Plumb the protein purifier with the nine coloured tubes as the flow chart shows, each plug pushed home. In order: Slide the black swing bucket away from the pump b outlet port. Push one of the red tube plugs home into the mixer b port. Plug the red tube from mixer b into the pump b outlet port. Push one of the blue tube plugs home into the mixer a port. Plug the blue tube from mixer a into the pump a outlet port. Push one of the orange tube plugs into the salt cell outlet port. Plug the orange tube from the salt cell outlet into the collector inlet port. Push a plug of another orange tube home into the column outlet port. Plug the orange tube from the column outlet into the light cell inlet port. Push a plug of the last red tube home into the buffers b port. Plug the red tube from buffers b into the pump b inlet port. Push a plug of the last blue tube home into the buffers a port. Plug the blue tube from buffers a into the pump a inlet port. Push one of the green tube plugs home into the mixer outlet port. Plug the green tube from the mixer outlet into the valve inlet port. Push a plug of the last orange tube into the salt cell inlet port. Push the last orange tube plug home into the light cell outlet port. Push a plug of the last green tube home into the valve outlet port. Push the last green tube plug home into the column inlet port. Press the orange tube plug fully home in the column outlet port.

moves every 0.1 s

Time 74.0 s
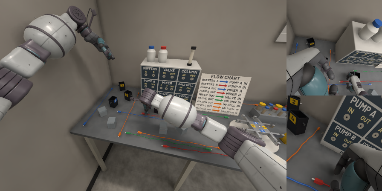C535 R507643400495600503530498595007t524539633i527578635m509554593e598604309 L451548414561561450494440420006t524461633i527423635m508446593e394539315

R500517501
R500510500
R500503500
hold
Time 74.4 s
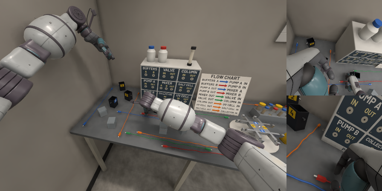C535 R507648400495600504531497595007t524539633i527578635m509554593e598606308 L451548414561561450494440420006t524461633i527423635m508446593e393539315

hold
R494507499
R488514499
R490517500
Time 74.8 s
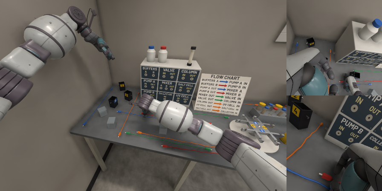C535 R505651400495600504531498595007t524539633i527578635m509554593e595607309 L451548414561561450494440420006t524461633i527423635m508446593e393539315

R497514501
R500510500
R501508500t500499501i500499500
R501508500i500496500
